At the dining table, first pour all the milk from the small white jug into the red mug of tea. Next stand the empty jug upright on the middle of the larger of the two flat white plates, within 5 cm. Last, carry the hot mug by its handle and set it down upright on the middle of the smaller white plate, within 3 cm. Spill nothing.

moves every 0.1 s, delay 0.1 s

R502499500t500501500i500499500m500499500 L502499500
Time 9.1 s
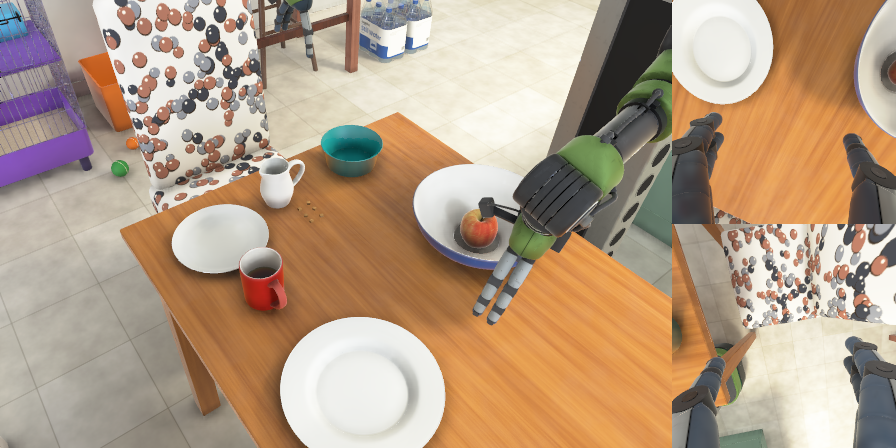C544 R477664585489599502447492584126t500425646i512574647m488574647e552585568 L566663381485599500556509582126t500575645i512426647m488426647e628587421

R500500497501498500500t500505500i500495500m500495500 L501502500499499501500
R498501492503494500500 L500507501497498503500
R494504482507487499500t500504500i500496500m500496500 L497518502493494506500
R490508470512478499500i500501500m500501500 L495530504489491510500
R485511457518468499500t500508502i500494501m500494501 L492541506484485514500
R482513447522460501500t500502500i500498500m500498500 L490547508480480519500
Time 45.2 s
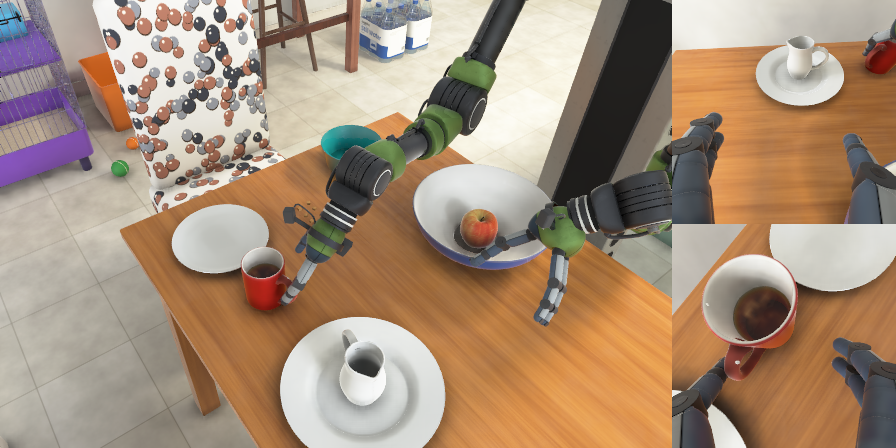C544 R484697415453588507524505597107t500437645i512561647m488561647e567659497 L572674388439567457450509586126t500575645i512426647m488426647e663682450

R510504519496500510500
R507504516497500508500t500503501
R504503509498500506500
R501501501
R499498495t500503501
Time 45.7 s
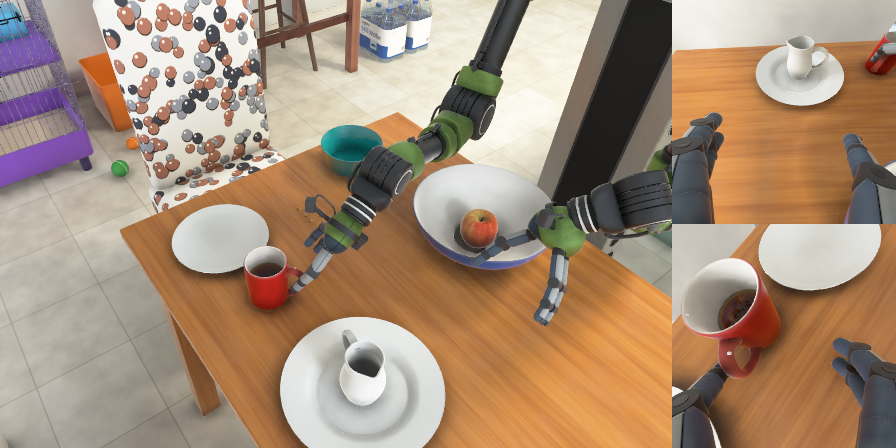C544 R488699421442582502522513597106t500437645i512561647m488561647e575668506 L572674388439567457450509586126t500575645i512426647m488426647e663682450

R498493491
R499484492t500499500
R499476494
R500469497
R500466498
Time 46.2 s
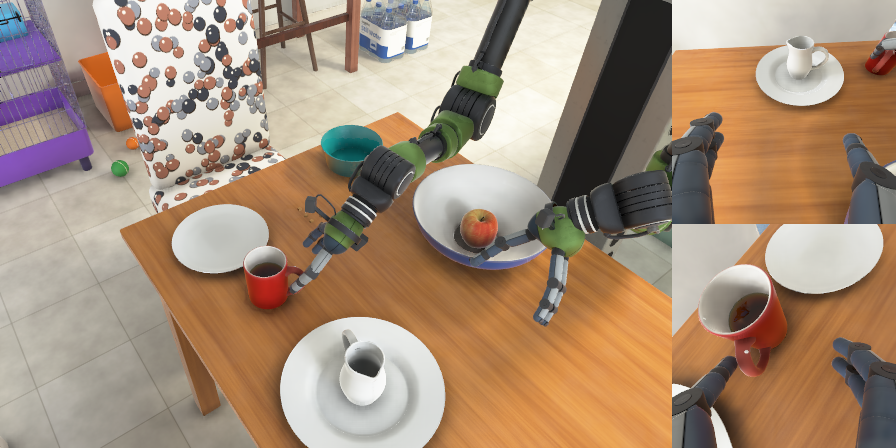C544 R487696419441581502522514597105t500439646i512561647m488561647e574667504 L571674388439567457450509586126t500575645i512426647m488426647e663682450

R500471500
R500478500
R500487500
hold
hold
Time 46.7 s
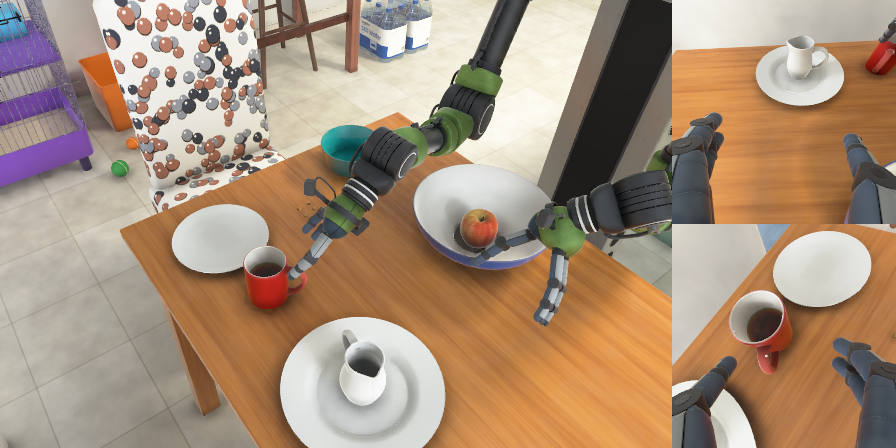C544 R487685418441581502522514597105t500438646i512561647m488561647e573665502 L572674388439567457450509586126t500575645i512426647m488426647e663682450

hold
hold
R502498502500500499500t500507500i500492500m500492500
R504498502501499497500t500511500i500488500m500488500
R508496503503498493500i500488500
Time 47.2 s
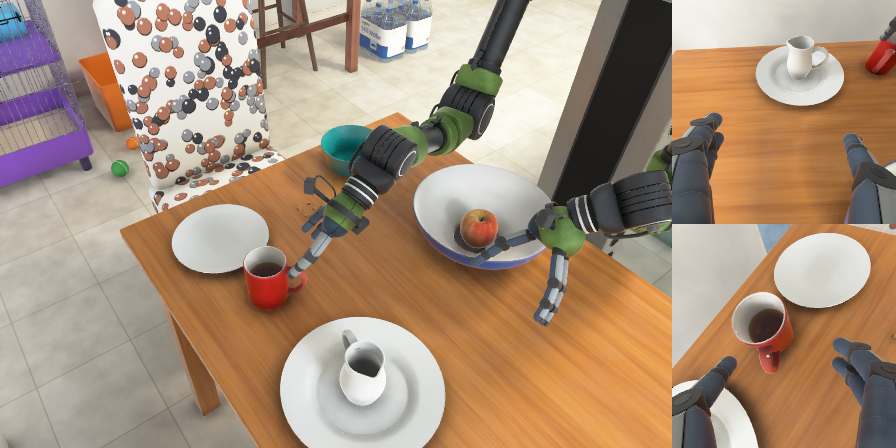C544 R487685418441581502522514597103t500439646i512559647m488559647e573665502 L572674388439567457450509586126t500575645i512426647m488426647e663682450

R512495503506496490500t500510500i500488500m500488500
R513494504507495488500t500510500i500495500m500490500
R513494504507495488500i500495500m500495500
R511495503506496490500t500504500i500496500m500496500
R508496502504497493500i500498500
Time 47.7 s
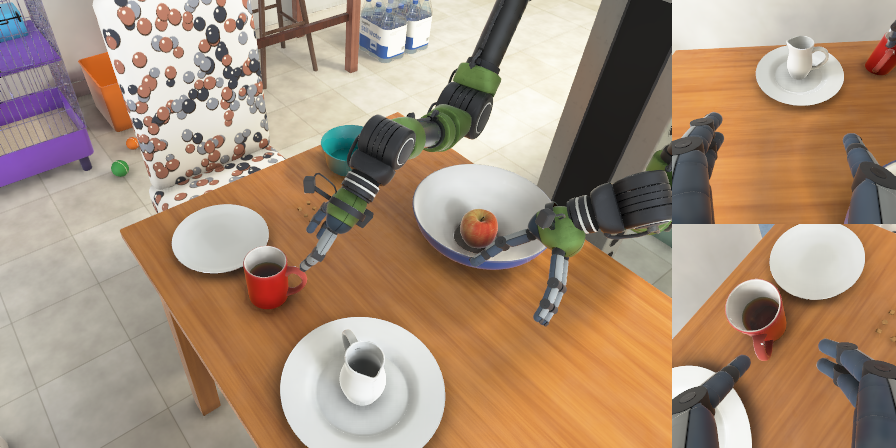C544 R491684419451587505519505598072t500455646i512545647m488543647e571663500 L572674388439567457450509586126t500575645i512426647m488426647e663682450

R505498502t500508499i500493500m500492500
R502498502501499498500t500503499i500498500m500498500
R501499501t500509498i500492499m500493499
Rt500497500i500501500m500503500
hold
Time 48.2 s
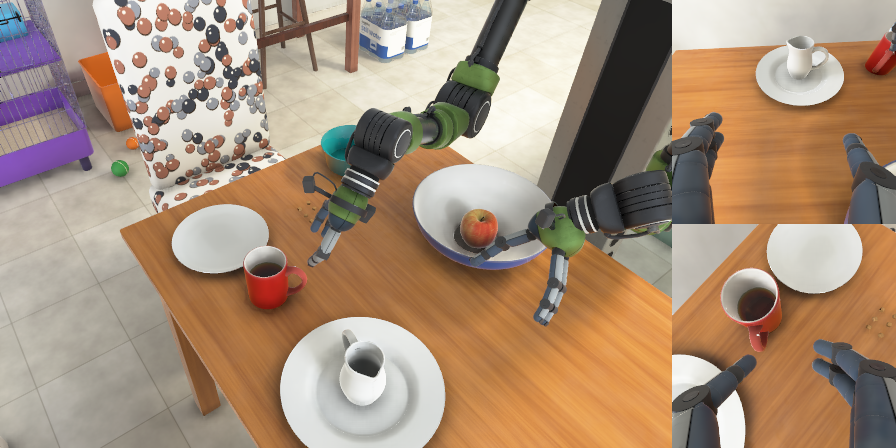C544 R493683419457590507516500599060t500461645i512539647m488538647e569661499 L572674388439567457450509586126t500575645i512426647m488426647e663682450

hold
hold
Rt500480500i500485500m500485500
Ri500483499
Rt500482500i500479496m500485500
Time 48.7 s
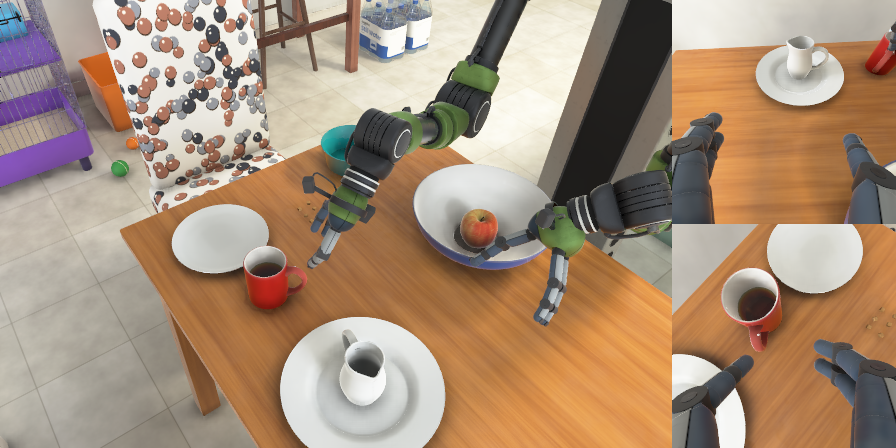C544 R493683419457590507516500599067t500455646i512539647m488539647e569661498 L572674388439567457450509586126t500575645i512426647m488426647e663682450

Ri500480495m500488500
Rt500496500i500480493
Ri500481492
Ri500482491
Ri500483490
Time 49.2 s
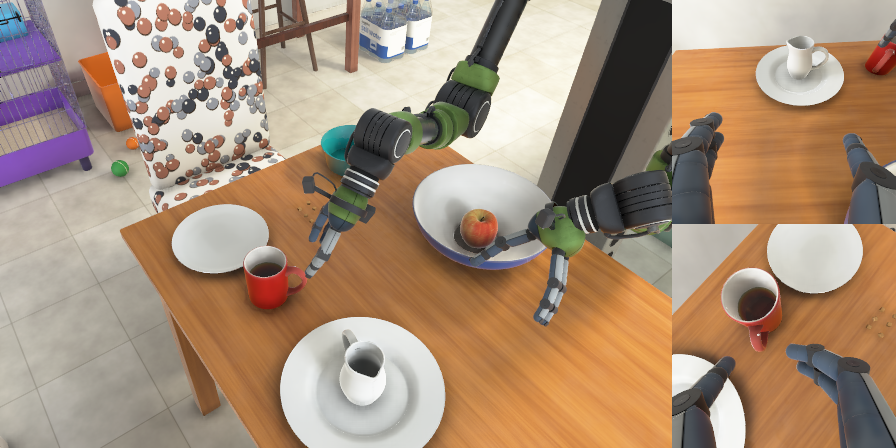C544 R493683419457590507516500599060t500437646i512508640m488520647e569661498 L572674388439567457450509586126t500575645i512426647m488426647e663682450

Ri500484489
Ri500485488
Ri500489489
Ri500493490
Ri500496492
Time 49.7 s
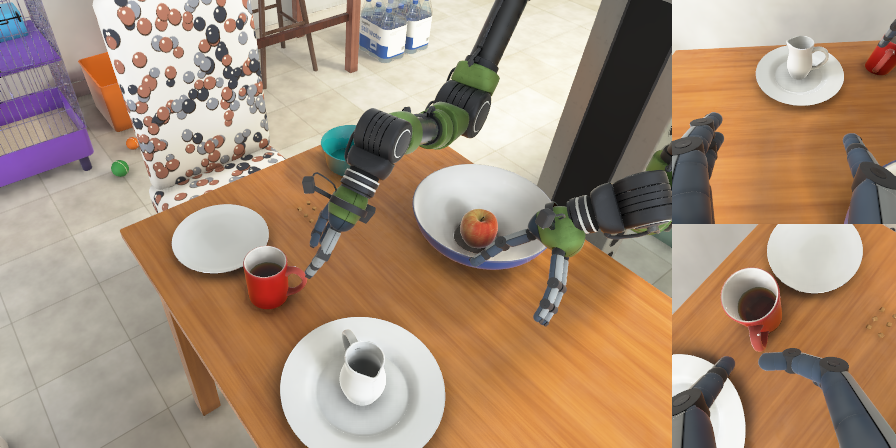C544 R493683419457590507516500599049t500436646i512485624m488520647e569661498 L572674388439567457450509586126t500575645i512426647m488426647e663682450

Ri500498493
Ri500498494
R499503502500500499500
R498507502500500498500
R494516502499500496500
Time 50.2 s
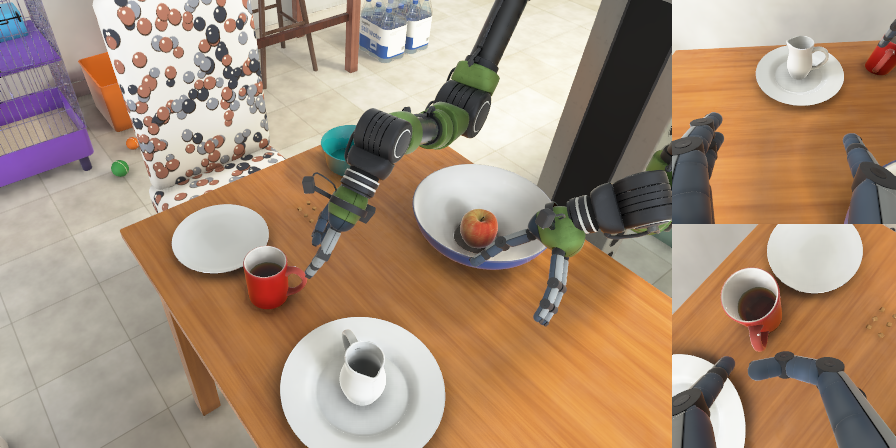C544 R493683419457590507516500599047t500436646i512480613m488520647e569661498 L572674388439567457450509586126t500575645i512426647m488426647e663682450

R491523502499500494500i500500499
R487530503498500492500
R486535504498500491500
R485537504498500491500
R485536502498500491500
